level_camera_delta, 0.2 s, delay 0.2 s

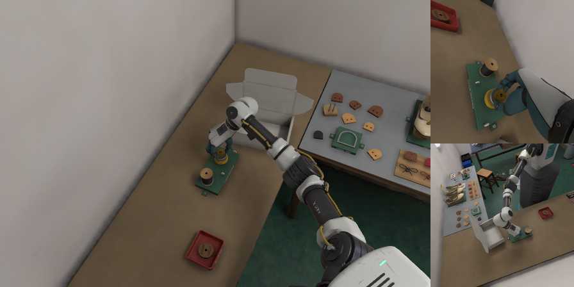R -27 1161 781, 0 100 -1, -93 0 -36, 29, tips 15 25 125, 23 68 126, 6 69 125, -10 40 66, -22 39 60. Base. Camera 2051, -3 82 58, 100 4 0

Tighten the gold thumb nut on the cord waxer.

R501500501500528500483t500509498i500494499m500496499r500500500l501501498 B500500500
